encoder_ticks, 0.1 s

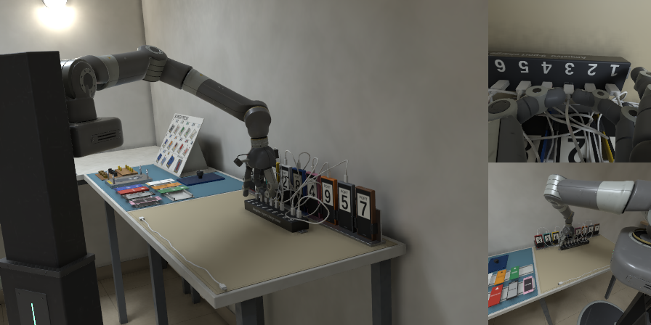R joints -8 82 -58 86 -81 -67 70, 598 -295 65, 5 -2 -100, 59 81 2, 8, tips 0 -18 159, 30 95 176, 0 14 161, -30 94 176. Torso joints 970. Base. Camera -991 -1082 537, 86 47 -19, 46 -88 -7
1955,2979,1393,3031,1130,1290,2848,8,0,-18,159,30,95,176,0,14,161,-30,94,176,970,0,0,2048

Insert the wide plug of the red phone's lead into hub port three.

1968,2969,1406,3034,1140,1279,2836,0,0,5,144,30,94,176,0,-19,137,-30,94,176,969,0,0,2048
